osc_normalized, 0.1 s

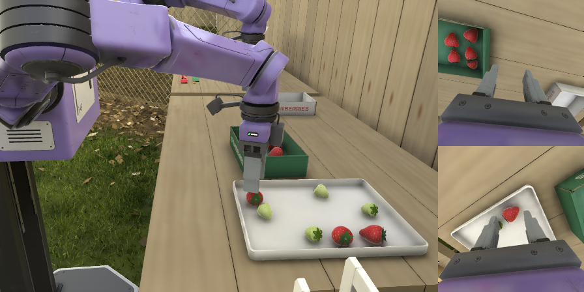R 494 -289 57, 0 0 -100, 40 92 0, 50. L 562 99 142, 0 0 -100, 0 100 0, 50. Camera 341 -865 364, 13 92 -38, 99 -13 3

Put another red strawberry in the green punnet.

[0.001, 0.005, 0.001, 0.001, 0.000, 0.189, -0.05, 0.000, 0.000, 0.000, 0.000, 0.000, 0.000, -0.06]
